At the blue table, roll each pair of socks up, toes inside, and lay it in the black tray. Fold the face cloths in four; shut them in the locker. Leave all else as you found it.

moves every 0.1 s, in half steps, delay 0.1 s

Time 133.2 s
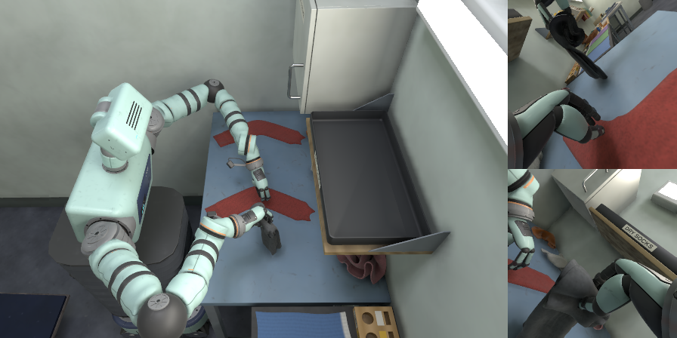C550 R503722384543587524575450543007t512521605i518541605m502542607e451664297 L500756429507599488451514586009t513471604i518450605m503450605e453705519

hold
hold
R496500488500500500500
R496506474500500502500
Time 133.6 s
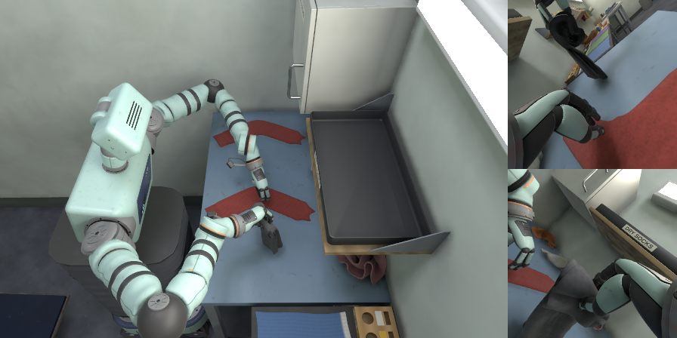C550 R503722384543587524575450543007t512521605i518541605m502542607e451664297 L500756429507599488451514586009t513471604i518450605m503450605e453705519

R494506468
R494506468498500502500
R496508470
R498508474498500502500
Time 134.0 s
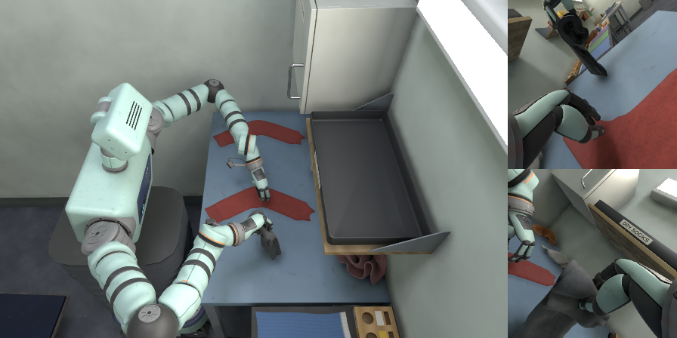C550 R502724378542588524576452543007t512521605i518541605m502542607e447666292 L500756429507599488451514586009t513471604i518450605m503450605e453705519

R506510488498500504500
R514514504496500506500
R518518510496500506500
R518516512496500506500e526496522
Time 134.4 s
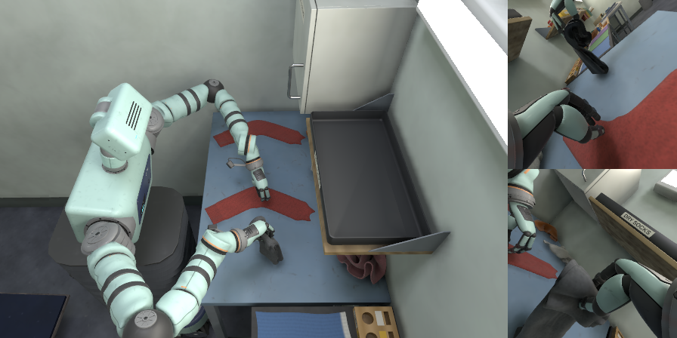C550 R504728375539589522578455544007t512521605i518541605m502542607e446667291 L500756429507599488451514586009t513471604i518450605m503450605e453705519

R516516512498500506500e526496524
R516516510498500504500
R518516510496500504500
R518518510496500504500
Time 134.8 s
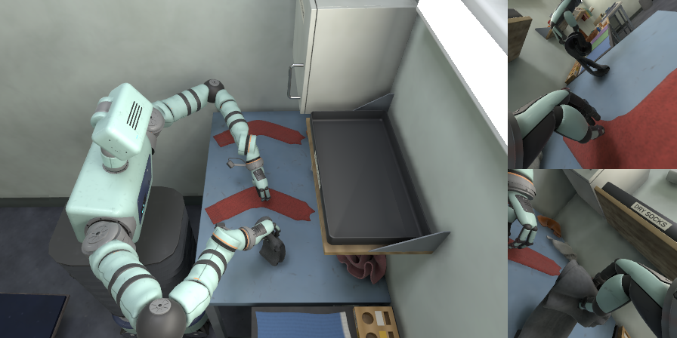C550 R508732377535592520580460545007t512521605i518541605m502542607e451666296 L500756429507599488451514586009t513471604i518450605m503450605e453704519

R518518510
R516520510500500502500
R516520510
R518520510
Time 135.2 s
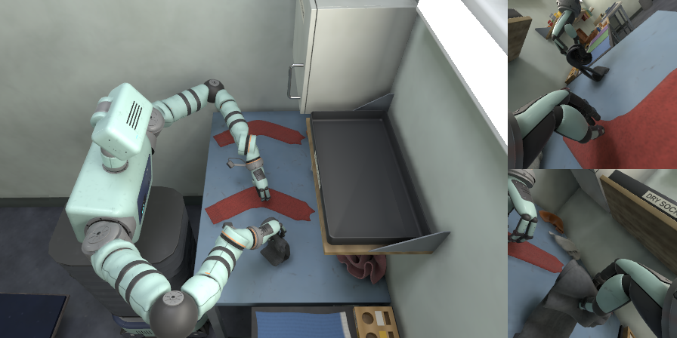C550 R512737380532593518581463546007t512521605i518541605m502542607e456668300 L500756429507599488451514586009t513471604i518450605m503450605e453705519

R516520510
R516520510
R518522508
R516522510500500498500e520518518
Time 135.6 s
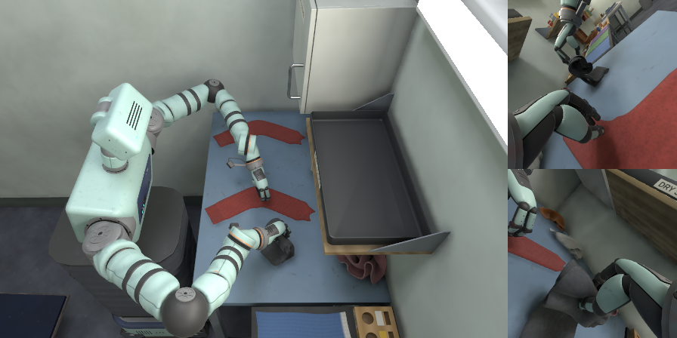C550 R517742382532593518581463546007t512521605i518541605m502542607e460673303 L500756429507599488451514586009t513471604i518450605m503450605e453705519

R516520510504500494500
R516522508506500490500
R516524508506500488500
R514522506506500488500
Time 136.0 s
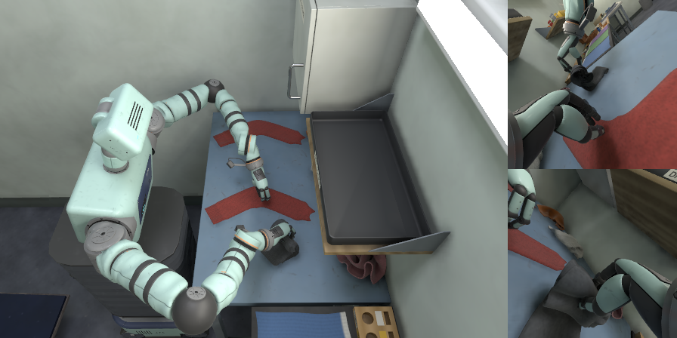C550 R521748384535591520579459545007t512521605i518541605m502542607e464679305 L500756429507599487451514586009t513471604i518450605m503450605e453705520

R508512504504500492500
R502502502502500496500
hold
hold
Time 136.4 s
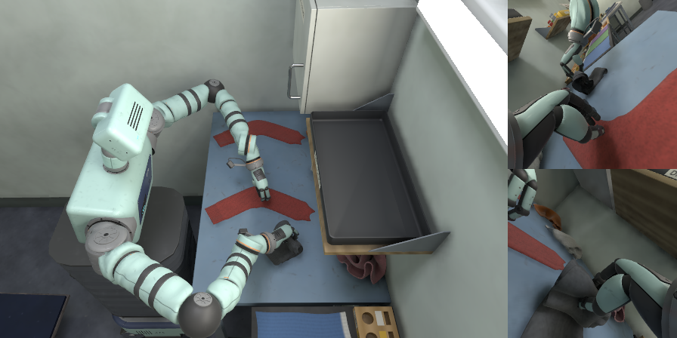C550 R524752385540589523577454544007t512521605i518541605m502542607e465685305 L500756429507599488451514586009t513471604i518450605m503450605e453705520

hold
hold
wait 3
R506494502
R514492504
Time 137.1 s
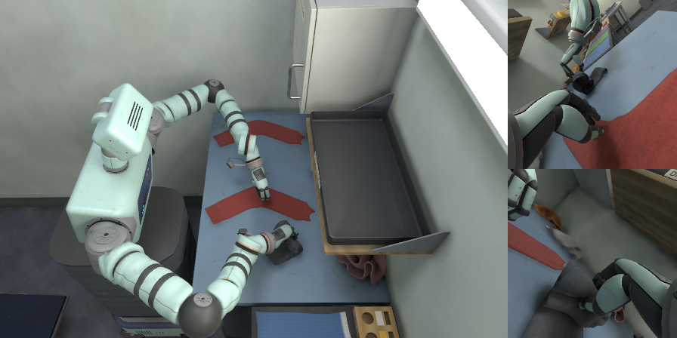C550 R524751385540589523577454544007t512521605i518541605m502542607e465686305 L500756429507599488451514586009t513471604i518450605m503450605e453705520

R518490506500502498500
R518490506
R518490506
R518492506500502500500
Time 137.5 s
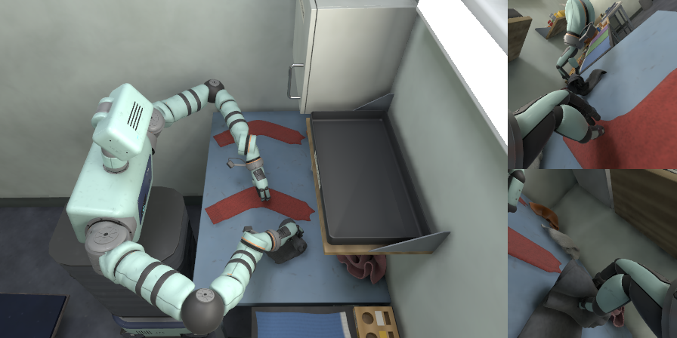C550 R528750387541588522577453543007t512521605i518541605m502542607e466685307 L500756429507599488451514586009t513471604i518450605m503450605e453705520

R518496504502502498500e510500518
R518500504e510506516
R518502506502502496500
R518504506
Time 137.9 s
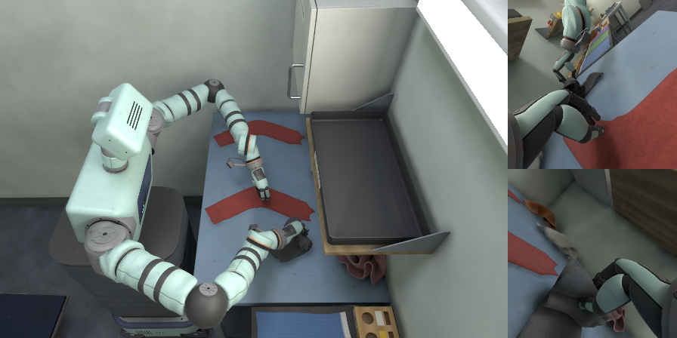C550 R533750388542588523577452542007t512521605i518541605m502542607e468685310 L500756429507599488451514586009t513471604i518450605m503450605e453705520

R518502504502502496500
R516502504
R508500502
hold
